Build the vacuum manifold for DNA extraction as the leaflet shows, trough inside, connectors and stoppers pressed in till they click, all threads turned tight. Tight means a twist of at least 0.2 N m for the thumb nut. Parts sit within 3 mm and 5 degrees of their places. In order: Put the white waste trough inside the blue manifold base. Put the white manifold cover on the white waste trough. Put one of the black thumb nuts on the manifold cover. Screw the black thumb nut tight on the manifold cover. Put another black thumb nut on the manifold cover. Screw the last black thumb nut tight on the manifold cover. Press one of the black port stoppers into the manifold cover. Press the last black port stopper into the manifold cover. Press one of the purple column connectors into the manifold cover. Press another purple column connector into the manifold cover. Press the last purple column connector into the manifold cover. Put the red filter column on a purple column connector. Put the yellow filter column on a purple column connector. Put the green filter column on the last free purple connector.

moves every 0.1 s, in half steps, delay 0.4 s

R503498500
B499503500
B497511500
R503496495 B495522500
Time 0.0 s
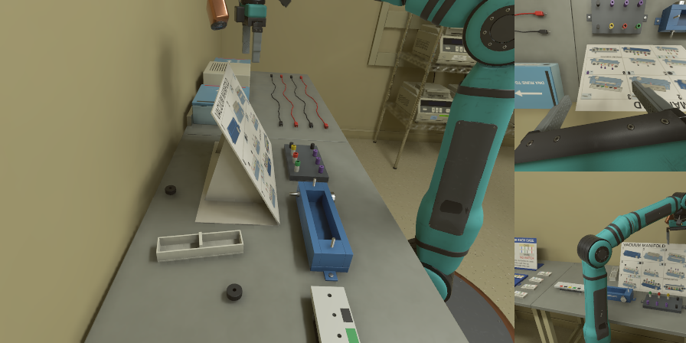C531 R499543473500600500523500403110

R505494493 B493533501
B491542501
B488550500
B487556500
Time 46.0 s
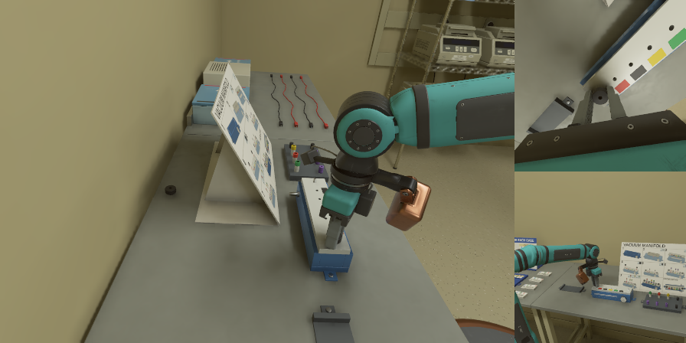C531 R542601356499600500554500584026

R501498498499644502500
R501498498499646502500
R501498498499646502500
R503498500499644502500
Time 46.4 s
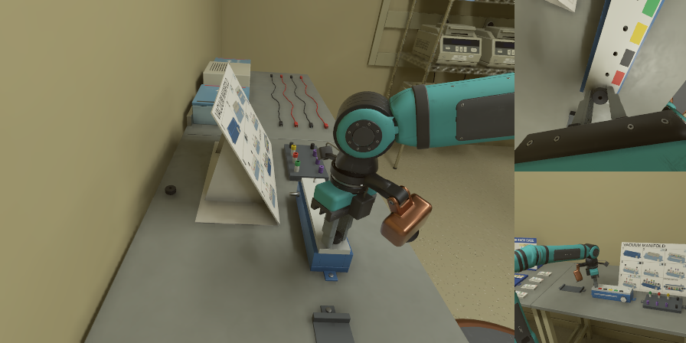C531 R542601356499600501593500536026

R503498500499644502500
R503498500499644502500
R503498500498646503500
R501498498500646503500
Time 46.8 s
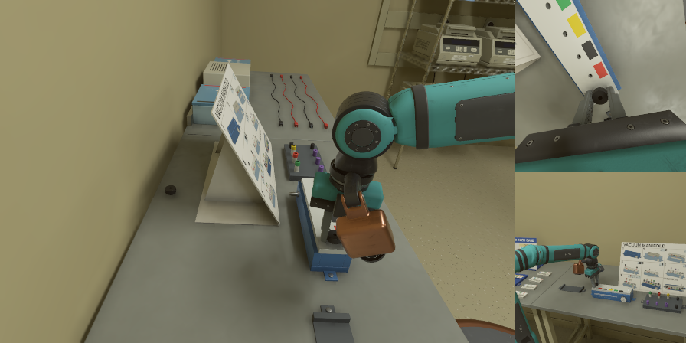C531 R542601356500600501589500455026

R501498498500646503500
R501498498500646503500
R503498500500646503500
R503498500500644503500
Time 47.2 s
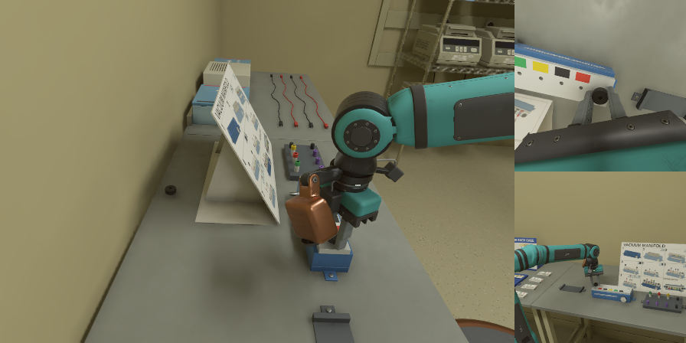C531 R542601356500600500527500404026

R504498498499644502500
R502498497499644502500
R502498497499646502500
R502498497499646502500
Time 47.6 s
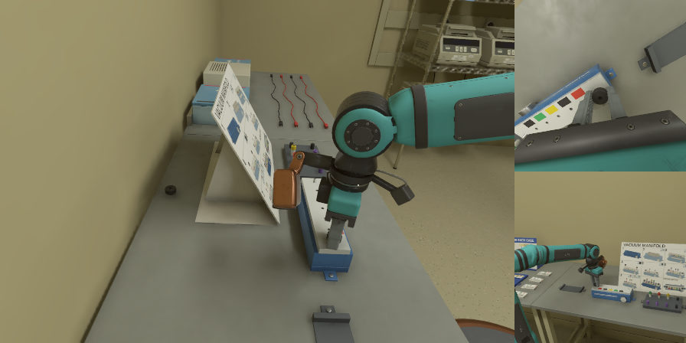C531 R542601356500600500447500415026

R502498497499646502500
R502498497499646502500
R501498498499644502500
R501498498499644502500
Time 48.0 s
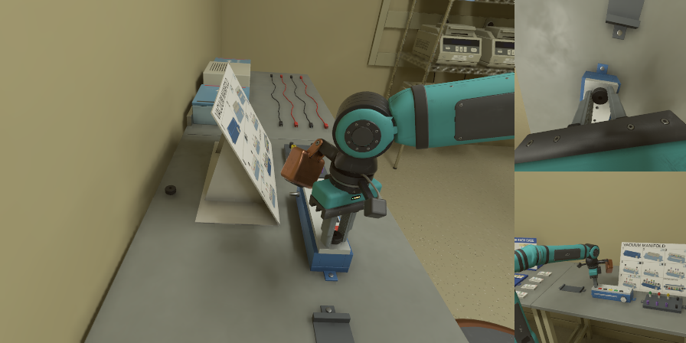C531 R542601356500600500402500481026

R501498498499644502500
R501498498499646502500
R501498498499646502500
R501498498499632502500
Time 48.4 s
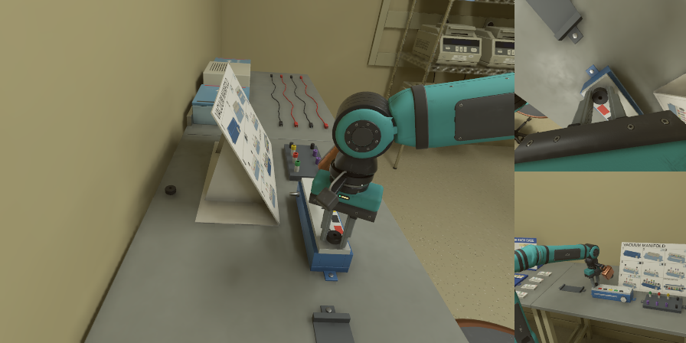C531 R542601356500600500420500559026

R501498498499590502500
hold
hold
hold
